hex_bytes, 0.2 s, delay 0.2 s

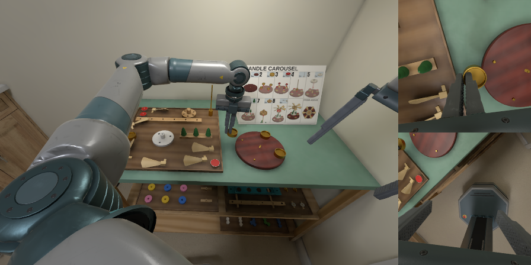R 291 263 192, -25 96 8, 60 22 -77, 128. L 129 485 533, -1 100 -1, 99 0 -13, 5. Base. Head 40 43. Camera 572, 0 68 73, 100 0 0

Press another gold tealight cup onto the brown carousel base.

80080080080080080000081B87A848800800800FFF800800800800800
